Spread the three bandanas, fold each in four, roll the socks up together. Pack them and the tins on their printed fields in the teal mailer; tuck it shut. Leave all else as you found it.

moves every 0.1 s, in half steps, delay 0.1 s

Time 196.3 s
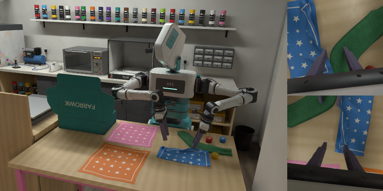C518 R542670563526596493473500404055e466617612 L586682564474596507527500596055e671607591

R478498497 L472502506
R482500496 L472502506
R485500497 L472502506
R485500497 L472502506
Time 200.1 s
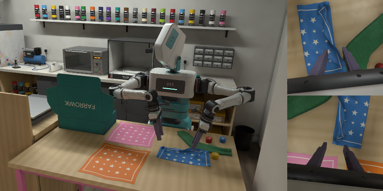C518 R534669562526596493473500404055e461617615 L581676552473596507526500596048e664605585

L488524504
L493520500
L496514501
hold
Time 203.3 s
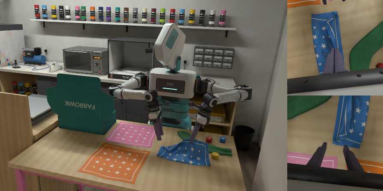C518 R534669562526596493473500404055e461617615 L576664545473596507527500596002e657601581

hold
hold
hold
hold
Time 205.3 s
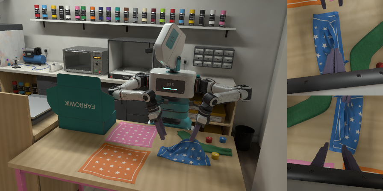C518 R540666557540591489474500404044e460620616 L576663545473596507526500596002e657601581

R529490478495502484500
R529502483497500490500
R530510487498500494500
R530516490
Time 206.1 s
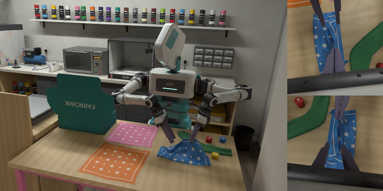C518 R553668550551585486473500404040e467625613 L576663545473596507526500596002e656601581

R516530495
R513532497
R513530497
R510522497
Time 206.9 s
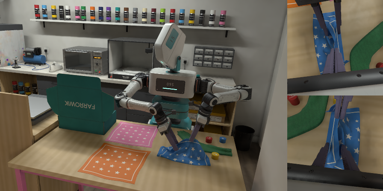C518 R558678548551585486473500404040e472629612 L576663545473596507526500596002e656601581

hold
R501500502500500500497
hold
R500500503500500500491
R499500506
R500500507500500500495
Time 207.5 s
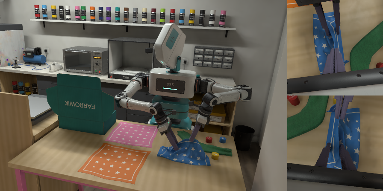C518 R558678549551585486473500404031e471630612 L576663545473596507526500596002e656601581

R502500506
R502498506501500502495
R500498507
R500498507500500500495
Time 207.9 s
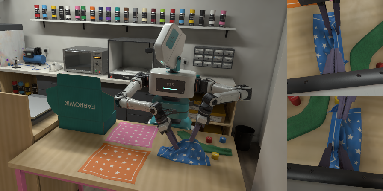C518 R559678550551585486473500404021e471629612 L576663545473596507526500596002e657601581

R499500506
R499498506500500500496
R499498506
R498498507
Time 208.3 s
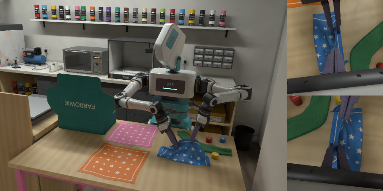C518 R559678552551585486473500404012e470629612 L576663545473596507526500596002e656601581

R495500506
R491502504
R489502506
R488500507
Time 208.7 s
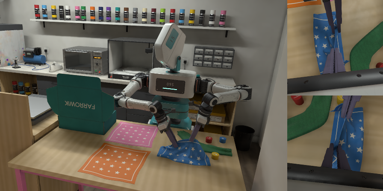C518 R558678553551585486473500404012e468630613 L576663545473596507526500596002e656601581

R486502505
R486502505
R485504507
R485504507
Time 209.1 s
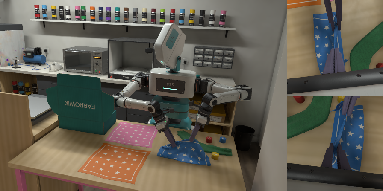C518 R555678554551585486473500404013e466630615 L576663545473596508527500596002e656601581

R486504505
R486504505
R486504505
R491502504
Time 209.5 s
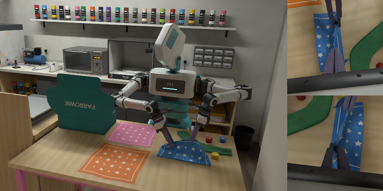C518 R552678555551585486473500404012e463630616 L576663545473596507527500596002e656601581

hold
hold
R500500500
hold
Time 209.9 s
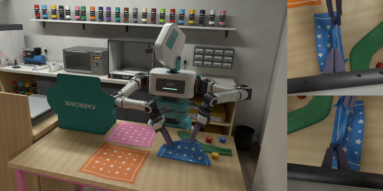C518 R551679556551585486473500404012e462631617 L576663545473596507526500596002e657601581

hold
R501500502500500500504
R501502504500500500511
R500502507
R500502507500500500518
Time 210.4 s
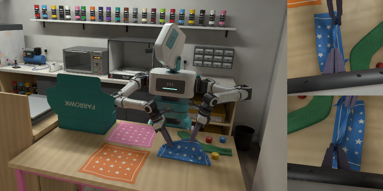C518 R551679557551585486473500404016e462631617 L576663545473596507526500596002e657601581

R500502507
R502504509500500500508
R502504509
R502502509
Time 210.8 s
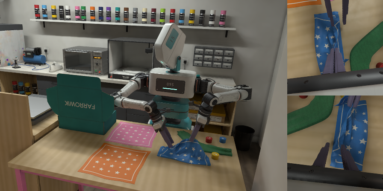C518 R551680558551585486473500404038e461631618 L576663545473596507526500596002e657601581

R497502510
R496504511
R497504512
R495504514500500500503
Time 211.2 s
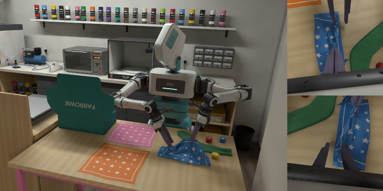C518 R551680561551585486473500404038e460632619 L576663545473596507526500596002e657601581

R493504513
R493504513
R494504512
R495504514
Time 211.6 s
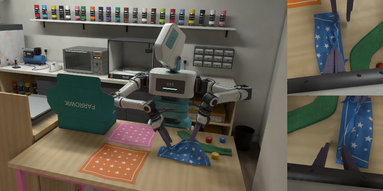C518 R549681564551585486473500404041e458632621 L576663545473596507526500596002e656601581

R494504515
R494504515
R495504514
R495502514
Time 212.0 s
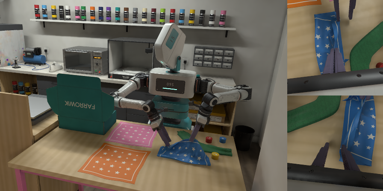C518 R548682567551585486473500404041e455633623 L576663545473596507526500596002e657601581

R494502515
R493502513
R493502513
R494502512
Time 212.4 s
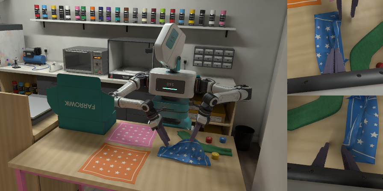C518 R547682570551585485473500404041e453633624 L576663545473596507526500596002e657601581

R496502511
R496502508
hold
hold
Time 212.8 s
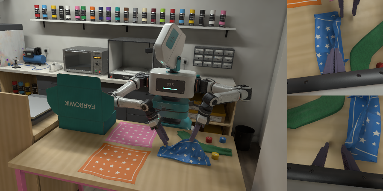C518 R546683572551585486473500404041e452634626 L576663545473596507526500596002e657601581

hold
R498496501 L500498497496500501500
R494490502 L502498496491498502500
R490484500 L504496495488498504500
R486480498 L504494492484498505500
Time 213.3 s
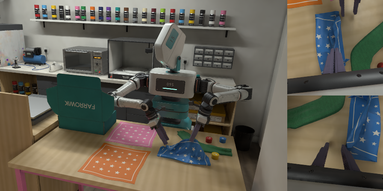C518 R545682572551585486473500404041e451633626 L576663544473596504526503597002e658601582

R483476498 L504492489478498507500
R484474499 L503492488476496508500
R484476499 L504492489476496508500
R485478497 L503492488476496505500
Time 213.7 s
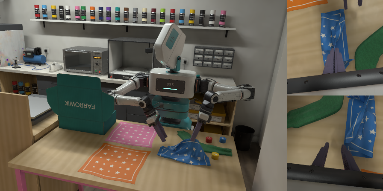C518 R542677572551585486473500404041e449631627 L577661542468594489523519595002e664601586

R485482494 L501492489475496504500
R486486488 L500494490475496504500
R489490483 L498494491475496504500
R491492482 L497494490475496504500
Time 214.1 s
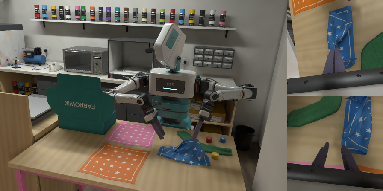C518 R539673570551585486473500404041e448629628 L577660540465589471520538591002e669602590

R491494482 L497494490474496502500
R491494482 L497494490474496502500
R491496479 L496494491475496504500
R491496479 L496494491475496504500
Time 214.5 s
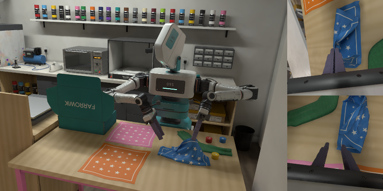C518 R537671566551585486473500404041e449628627 L577659537465581453516555582002e672604593

R491494479 L497494490474496502500
R493494480 L498492491474496502500e498504501
R491496482 L497492492474496502500
R491496482 L496492491474496502500
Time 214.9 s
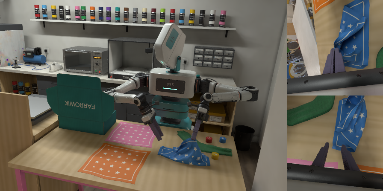C518 R535670562551585486473500404041e450627625 L576657535465570437512570570002e673605594

R491496482 L497494492477496503500
R493496485 L498492494480498503500
R496498488 L499494496484498502500
R497498492 L498496497490498500500
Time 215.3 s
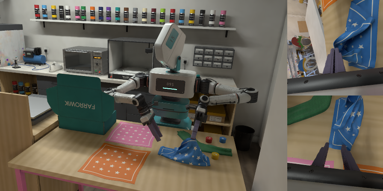C518 R533669558551585486473500404041e451626624 L575656534466557425509581557002e673608593

L499496498496498501500
R499500498 L500500500
hold
hold
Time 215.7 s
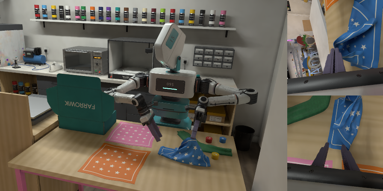C518 R532669557551585486473500404041e451626624 L575655533466553422508584554002e672609592

hold
hold
hold
R500498500 L502504503
R501498502501500502500 L503510508502502499500
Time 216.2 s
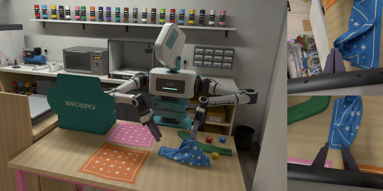C518 R532669557551585486473500404041e451626624 L575655533466553422508584554002e672609592

R504498502502500506500 L505516514504502499500
R504498502503500508500 L506522518506502501500
R504498505503500508500 L507526522507502502500
R504498505502500509500 L508528524508502501500
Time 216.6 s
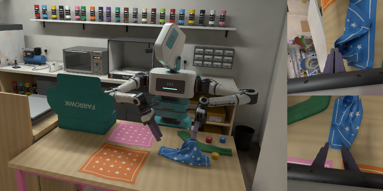C518 R533668557548587487473500404041e453624622 L576659536465555424509582556002e674610594

R504496505502500509500 L509530526507502500500
R505496506502500509500 L508530527507502500500
R506498505503500508500 L507532525510502500500
R506498505503500508500 L508534524510502500500
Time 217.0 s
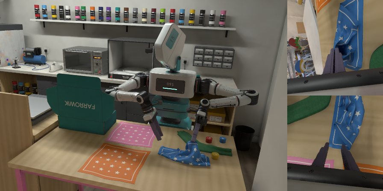C518 R534668558542590488473500404041e455622620 L578665542464559428509579561002e676612597

R505498504502500506500 L508534524509502498500
R508500504502500506500 L508534524509502498500
R508500504502500506500 L505532524507502500500e504500505
R508500504501500504500 L504532522507502500500
